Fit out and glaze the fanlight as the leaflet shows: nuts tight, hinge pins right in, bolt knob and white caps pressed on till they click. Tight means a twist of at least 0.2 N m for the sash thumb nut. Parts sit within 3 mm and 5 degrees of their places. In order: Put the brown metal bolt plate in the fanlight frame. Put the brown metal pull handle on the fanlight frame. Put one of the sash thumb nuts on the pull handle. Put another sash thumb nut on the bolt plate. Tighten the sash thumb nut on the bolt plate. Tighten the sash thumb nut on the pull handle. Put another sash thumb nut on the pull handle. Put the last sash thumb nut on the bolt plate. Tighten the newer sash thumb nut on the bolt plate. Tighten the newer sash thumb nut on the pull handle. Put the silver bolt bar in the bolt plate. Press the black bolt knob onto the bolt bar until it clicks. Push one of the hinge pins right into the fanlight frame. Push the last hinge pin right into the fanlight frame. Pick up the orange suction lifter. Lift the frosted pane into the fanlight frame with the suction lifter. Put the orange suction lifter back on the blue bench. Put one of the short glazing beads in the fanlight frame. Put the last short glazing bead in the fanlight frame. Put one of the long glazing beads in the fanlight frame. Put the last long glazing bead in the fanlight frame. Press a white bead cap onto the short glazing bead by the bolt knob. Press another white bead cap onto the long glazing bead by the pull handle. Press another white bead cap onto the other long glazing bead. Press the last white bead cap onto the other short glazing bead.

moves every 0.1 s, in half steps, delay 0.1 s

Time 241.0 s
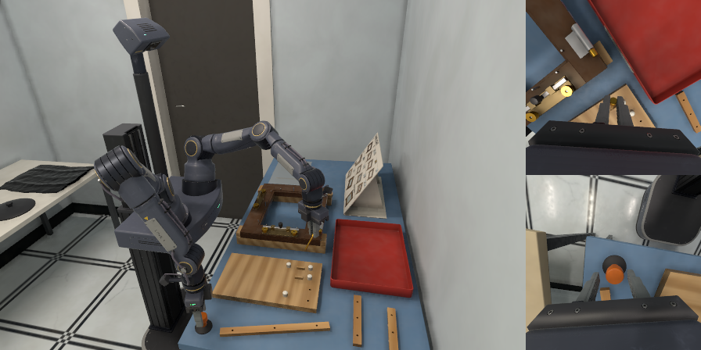C527 R443718435500600501497499600050e407590441 L540697508500600500563500423012e499620574

L512496551480476521500
L512496551479476519500
L510496548477478519500
L512496549477476519500
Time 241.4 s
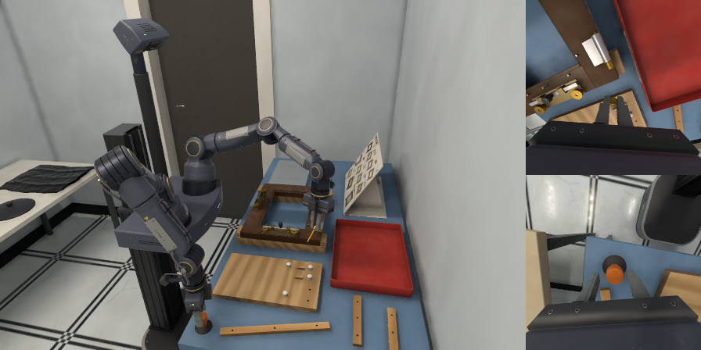C527 R443718435500600501497499600050e407590441 L542697518487598484576500435012e503621590

L514496551477476519500e514520579
L514496549475476516500
L514496551475476516500
L514494549473476514500
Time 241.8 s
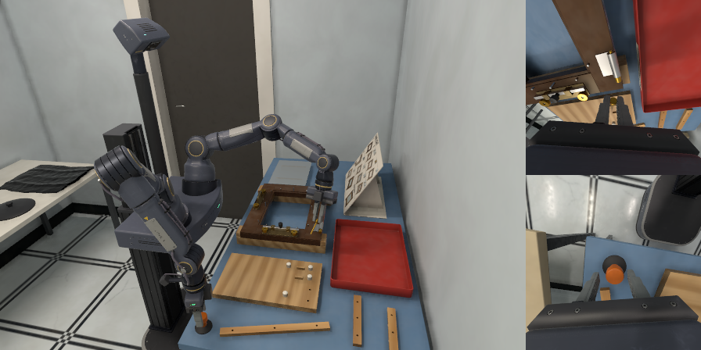C527 R443718435500600501497499600050e407590441 L546696529479591464587500450012e505624607

L515494547474478512500
L516494549474478512500
L517494547474476510500
L517494547474476508500
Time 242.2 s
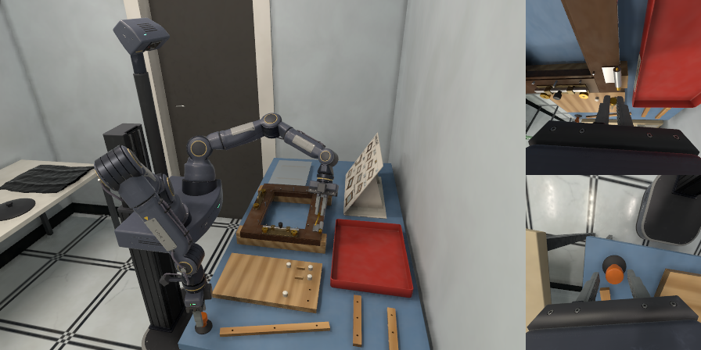C527 R443718435500600501497499600050e407590441 L549695539479580444594500466012e504628624

L512494536479482507500
L510494528483488505500
L504498515491494503500
hold
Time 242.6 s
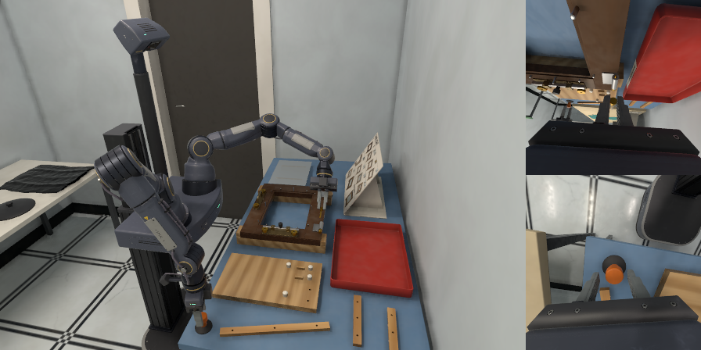C527 R443718435500600501497499600050e407590441 L552694546484570431597500477012e502632633

hold
hold
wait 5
R498498500 L498498500
L498500498
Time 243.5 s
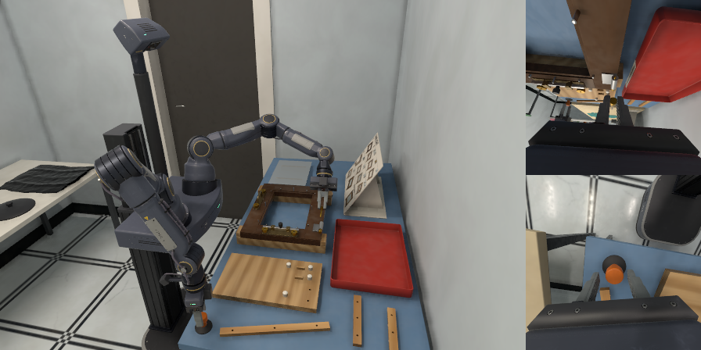C527 R443718435500600501497499600050e407590441 L552694546484570431597500478012e502632633

hold
hold
hold
R499514504
R501528504e515522484
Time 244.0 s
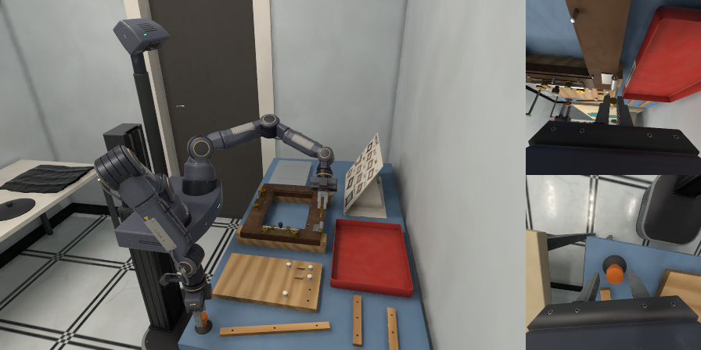C527 R443718435500600500497500600050e407591440 L552695545484570431597500478012e502632632

R501534504e517528481 L498498502
R500530502e519522485
R498518502e513512492
R498504502498500500500e504504499
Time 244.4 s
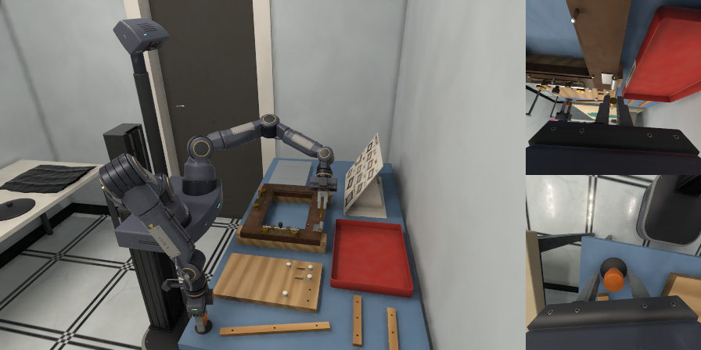C527 R443725435500600501497499600050e411595437 L552695545484570431597500478012e502632632

hold
R500498502500500500470
R500498500500500500500
hold
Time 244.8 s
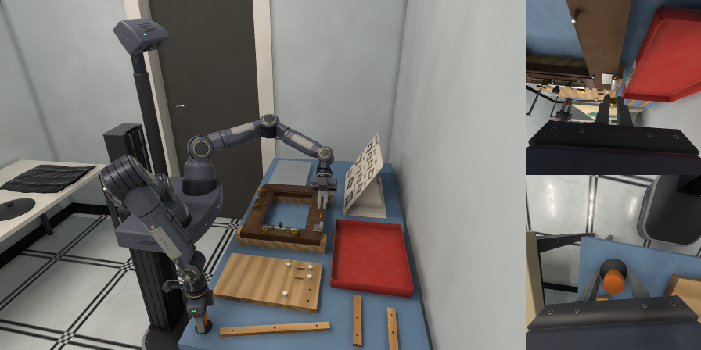C527 R443725435500600500497500600050e411595437 L552695545484570431597500477012e502632632

hold
R498500502
hold
hold
